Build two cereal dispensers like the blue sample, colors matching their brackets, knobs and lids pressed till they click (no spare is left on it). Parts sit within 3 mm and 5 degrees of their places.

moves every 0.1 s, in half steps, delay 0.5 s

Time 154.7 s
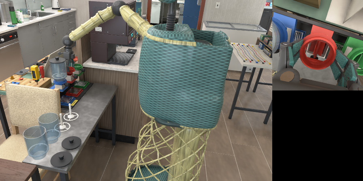C528 R366681677494600496519505598085e471559688

R502508499
R504516500
R504518500
R502514499
R499508498
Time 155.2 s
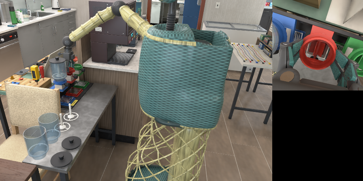C528 R365682677493600496519505598085e470560687

R497504495499498498500
R497504495
R499510498503500496500
R499512498505500493500
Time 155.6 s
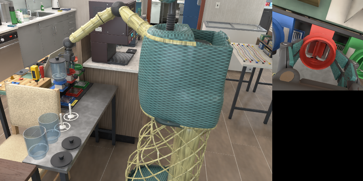C528 R366685677493600496519505598085e470561687

R498512496508500489500
R498506496506500490500
R499502498
hold
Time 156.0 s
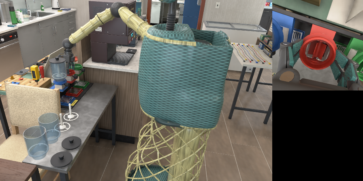C528 R365687676494600496518505598085e469562687

hold
hold
hold
R501500497500500500513
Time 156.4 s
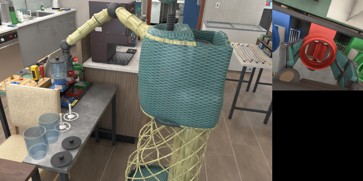C528 R365689676501600500518500598085e463563683

hold
hold
hold
hold
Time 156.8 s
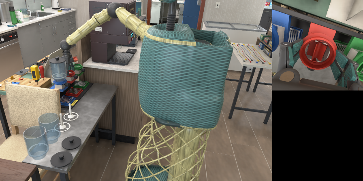C528 R365689676501600500518500598085e463563683

hold
R500478500
R502460499500500500489
R515450494500498500500e527476513
R532456488500494500472e536472517
R556468478500490500500e546462519
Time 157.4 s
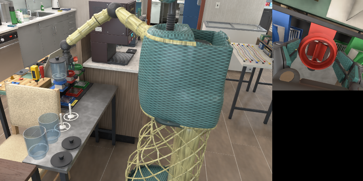C528 R365689676501600500518500598098e463563683

R575482461500488500474e550460519
R582494437500488500500e543462514
R582502415499488498477e528464501
R563504395499488498500e505464484
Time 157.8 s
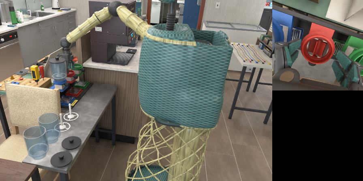C528 R366682676501600500518500598088e466559684

R545504387499488498500e483468468
R525502379499488498500e465472455
R512502376499490498500e453480448
R505502376499490498500e447482442
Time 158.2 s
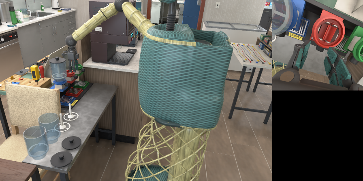C528 R378678670500600500511500599049e476551687

R499502377500490500500e444484436
R493502373498490501500e443484430
R493502373498492501500e442490427
R491500374499492498500e443494426
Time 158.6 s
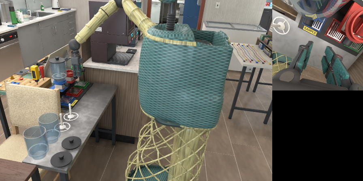C528 R391679645500600500501500600035e474543681

R490498377499492498500e447498424
R488500378498490501500e449500423
R486500379498490501500e452500421
R486500377498492501500e453504418
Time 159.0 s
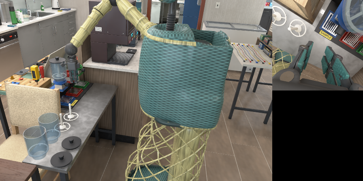C528 R391680622500600501495499600035e462539667

R486500377498492501500e455508418
R486498377498492501500e459508417
R488500378498492501500e460512415
R486500379500492500500e465514415
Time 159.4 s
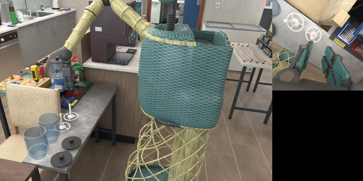C528 R389680595501600501489500599035e450538650

R486500379500492500500e466518414
R486502377498492501500e469522415
R486502379498492501500e474522415
R487506380498492501500e474528412
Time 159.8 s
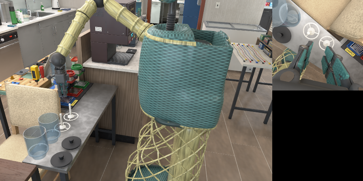C528 R386680565501600500481500598035e440539631

R487510383498492501500e476532415
R490518402498492501500e478534428
R492526428499494503500e483534441
R496534457499496503500
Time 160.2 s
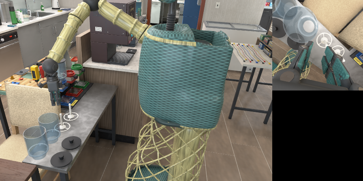C528 R383680542501600500476500597035e433543612

R497538481498496501500
R500526496
R500510500
hold
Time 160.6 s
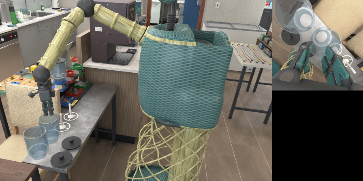C528 R380683514501600500470500595035e428550594

hold
R503522501500500500488
R505544502
R504554500e487534489
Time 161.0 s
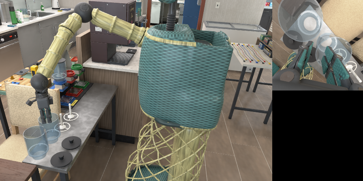C528 R379690508501600500467501594035e425555588

R502548499e488532490
R501530502e493520490
Re498506496
hold
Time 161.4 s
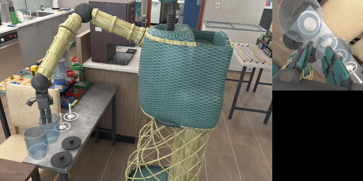C528 R379690508500600499467501594035e425556588

R502498499500500500490
hold
hold
hold
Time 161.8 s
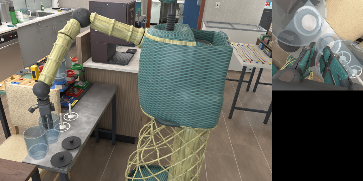C528 R380701508501600500467501594023e423562586

R500498500500500500487
hold
hold
hold
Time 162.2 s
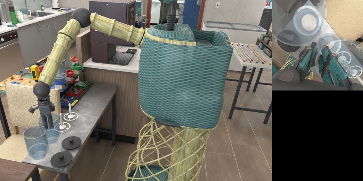C528 R380701508501600500467501594013e423562586

hold
hold
R501474502501502502500
R502446508
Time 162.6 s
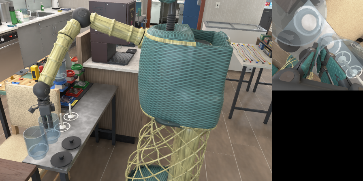C528 R380701508501600500467501594008e423562586

R507420530501504502500e521442541
R510408554500506500500
R514404574500508500500
R517406584502508499500e543422579
R519410589503508501500e547428586
R519414594501508502500
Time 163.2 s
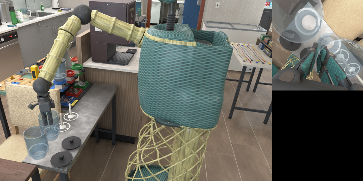C528 R380694509500600500468500595008e424558587

R519422601500508500500
R520430607502508499500e558450594
R520440612502508499500e561458595
R520448616503508501500e564464593
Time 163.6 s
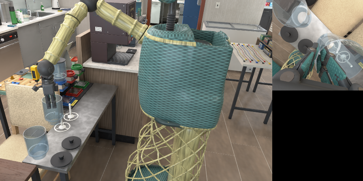C528 R384674525499600499474500597008e432542602

R520456620503510501500e564470593
R521464622503510501500e566478592
R520472625500508500500e568486591
R518478626502508499500e568492588
